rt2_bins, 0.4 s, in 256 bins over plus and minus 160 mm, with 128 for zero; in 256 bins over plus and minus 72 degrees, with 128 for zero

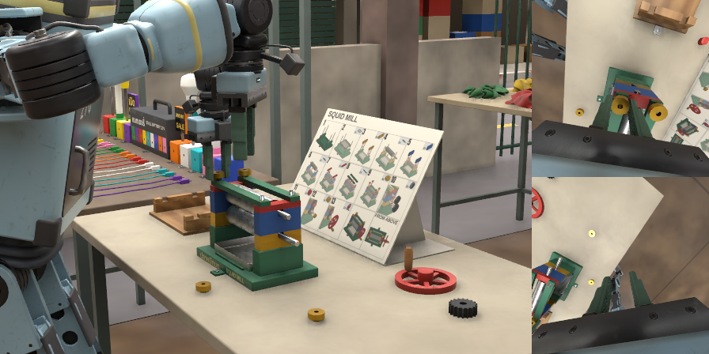R 396 -357 315, -1 0 -100, -26 -97 1, 30. L 331 69 183, 0 1 -100, 87 50 0, 27. Base. Camera 421 -1522 544, 1 97 -23, 100 -1 -2

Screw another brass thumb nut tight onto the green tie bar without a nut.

0 128 128 128 128 128 128 184 127 128 128 128 127 48 255 128 128 128
